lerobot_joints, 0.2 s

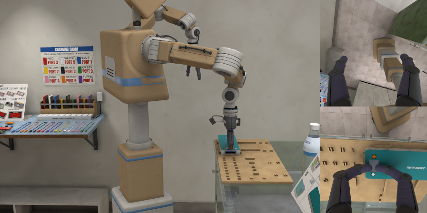R joints 81 60 -109 115 -67 -15 77, 292 -368 34, 0 0 -100, 42 91 0, 5, tips 0 -11 129, 0 11 130. L joints 131 21 -127 102 -62 32 -103, 396 218 267, 0 0 -100, 0 -100 0, 126, tips 0 75 146, 0 -74 147. Torso joints 744. Base. Camera -525 -1775 580, 33 92 -22, 94 -35 -3
{"right_j1.pos": 80.7, "right_j2.pos": 60.1, "right_j3.pos": -108.8, "right_j4.pos": 114.7, "right_j5.pos": -66.8, "right_j6.pos": -15.2, "right_j7.pos": 76.9, "right_grip.pos": 4, "right_thumb_x.pos": 0.0, "right_thumb_y.pos": -11.2, "right_thumb_z.pos": 129.4, "right_index_x.pos": 0.0, "right_index_y.pos": 10.8, "right_index_z.pos": 130.1, "left_j1.pos": 130.7, "left_j2.pos": 21.0, "left_j3.pos": -127.2, "left_j4.pos": 102.5, "left_j5.pos": -62.1, "left_j6.pos": 32.3, "left_j7.pos": -103.0, "left_grip.pos": 100, "left_thumb_x.pos": 0.0, "left_thumb_y.pos": 74.6, "left_thumb_z.pos": 146.0, "left_index_x.pos": 0.0, "left_index_y.pos": -74.1, "left_index_z.pos": 146.5, "t1.pos": 743.7, "forward.pos": 0.0, "left.pos": 0.0, "turn_left.pos": 0.0}

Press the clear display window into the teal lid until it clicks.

{"right_j1.pos": 80.3, "right_j2.pos": 59.8, "right_j3.pos": -108.9, "right_j4.pos": 114.1, "right_j5.pos": -66.3, "right_j6.pos": -15.4, "right_j7.pos": 76.5, "right_grip.pos": 4, "right_thumb_x.pos": 0.0, "right_thumb_y.pos": -11.5, "right_thumb_z.pos": 130.0, "right_index_x.pos": 0.0, "right_index_y.pos": 11.1, "right_index_z.pos": 131.0, "left_j1.pos": 130.7, "left_j2.pos": 21.0, "left_j3.pos": -127.2, "left_j4.pos": 102.3, "left_j5.pos": -62.1, "left_j6.pos": 32.4, "left_j7.pos": -103.1, "left_grip.pos": 100, "left_thumb_x.pos": 0.0, "left_thumb_y.pos": 74.6, "left_thumb_z.pos": 146.0, "left_index_x.pos": 0.0, "left_index_y.pos": -74.1, "left_index_z.pos": 146.5, "t1.pos": 743.5, "forward.pos": 0.0, "left.pos": 0.0, "turn_left.pos": 0.0}
